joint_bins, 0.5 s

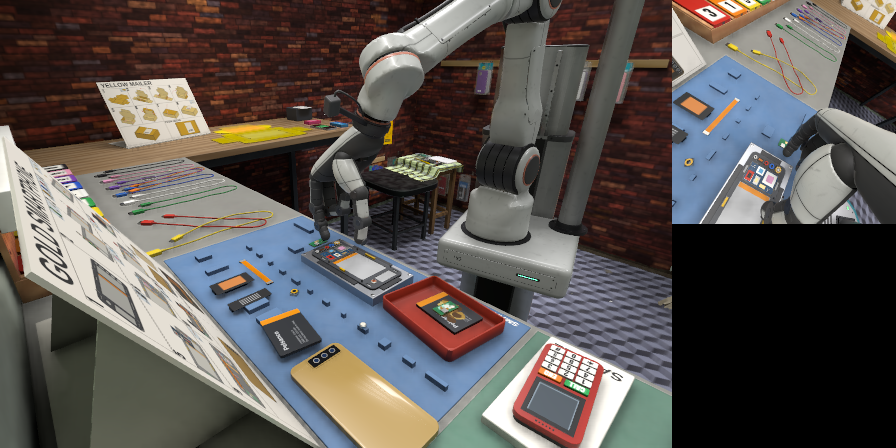R joints 17 -1 115 -44 72 81, 501 -192 47, 19 24 -95, -24 -93 -28, 52, tips 21 16 176, 21 117 178, 9 62 105, -14 57 94, -30 55 85. Torso joints 369. Base. Camera 1014 154 344, -75 -52 -41, -57 82 -1

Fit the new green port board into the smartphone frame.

129 131 132 129 120 134 97 128 128 128 128 128 128 128 128 128 128 128 128 128 128 128 128 128 128 128
